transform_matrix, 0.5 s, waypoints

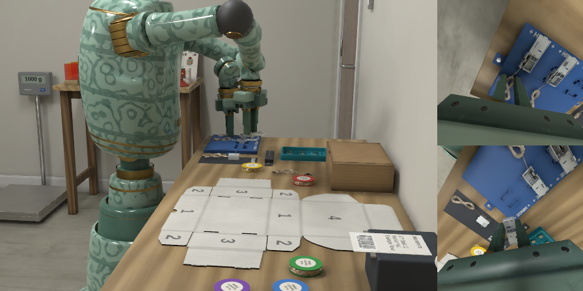R 389 -80 895, 0 -1 -100, 53 85 0, 22. L 307 93 847, 4 -1 -100, 28 -96 2, 17. Base. Camera 517 -1730 1252, -13 96 -24, 99 13 0
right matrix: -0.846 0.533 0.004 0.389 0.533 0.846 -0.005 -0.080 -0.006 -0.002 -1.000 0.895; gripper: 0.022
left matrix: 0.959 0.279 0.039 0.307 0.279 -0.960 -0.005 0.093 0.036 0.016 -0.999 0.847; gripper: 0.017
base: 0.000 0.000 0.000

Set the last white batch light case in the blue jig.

right matrix: -1.000 0.013 -0.004 0.357 0.013 1.000 0.003 -0.052 0.004 0.003 -1.000 0.866; gripper: 0.014
left matrix: 0.959 0.278 0.050 0.306 0.279 -0.960 -0.004 0.094 0.047 0.018 -0.999 0.841; gripper: 0.000
